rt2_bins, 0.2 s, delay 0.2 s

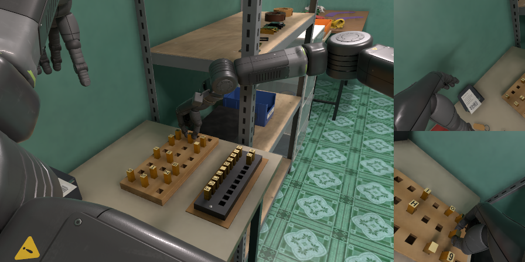R 669 -164 832, 0 0 -100, 98 22 0, 3, tips 15 33 125, 16 58 127, 6 44 74, -10 40 66, -22 39 59. L 620 161 1133, 0 0 -100, -100 0 0, 96, tips 15 12 123, 21 -106 124, 4 -106 125, -13 -107 122, -28 -104 102. Base. Camera 139 345 1283, 60 -61 -51, -73 -68 -5

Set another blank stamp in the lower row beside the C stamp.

0 128 128 134 128 128 128 255 128 130 127 128 126 127 128 128 127 128 128 127 128 128 127 128 128 128 128 128 128 0 128 128 128 128 128 128 128 128 128 128 128 128 128 128 128 128 128 128
